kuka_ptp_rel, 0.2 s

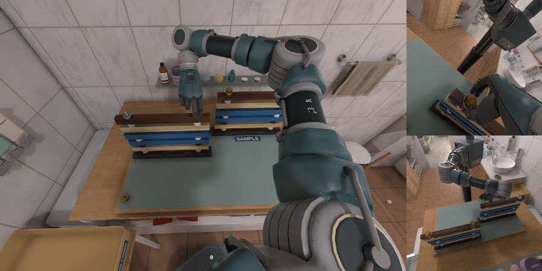R joints 104 46 -106 73 130 -110 -127, 507 -255 1148, 1 1 -100, -91 41 0, 35, tips 15 22 125, 24 72 126, 6 72 125, -10 41 66, -21 39 59. Torso joints 802. Base. Head -32 50. Camera 121 -45 1520, 55 -34 -76, -53 -85 0

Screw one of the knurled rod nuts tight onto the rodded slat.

PTP_REL {A1 -0.10, A2 -0.48, A3 0.24, A4 0.03, A5 -0.87, A6 -1.02, A7 -1.77}
